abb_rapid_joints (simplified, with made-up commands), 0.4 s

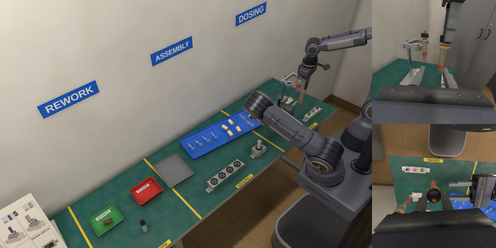R joints -10 15 11 103 -22 71 21, 404 -148 1051, 0 1 -100, -17 99 1, 33. L joints 13 51 24 118 92 42 11, 422 -79 973, 16 -98 -15, -99 -16 1, 44. Torso joints 511. Base. Camera -254 1050 1985, 62 -40 -67, -61 -78 -10
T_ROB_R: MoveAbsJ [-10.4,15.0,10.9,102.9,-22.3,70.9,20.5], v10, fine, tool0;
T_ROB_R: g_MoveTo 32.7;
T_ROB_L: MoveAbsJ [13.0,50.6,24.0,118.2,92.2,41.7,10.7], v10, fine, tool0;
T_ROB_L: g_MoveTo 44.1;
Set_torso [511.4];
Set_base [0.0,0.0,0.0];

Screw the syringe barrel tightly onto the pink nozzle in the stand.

T_ROB_R: MoveAbsJ [-1.7,10.2,14.6,109.0,-23.3,68.8,-32.4], v150, fine, tool0;
T_ROB_R: g_MoveTo 22.8;
T_ROB_L: MoveAbsJ [5.8,55.2,23.6,121.3,112.1,35.9,-7.2], v150, fine, tool0;
Set_base [0.0,-0.1,0.0];
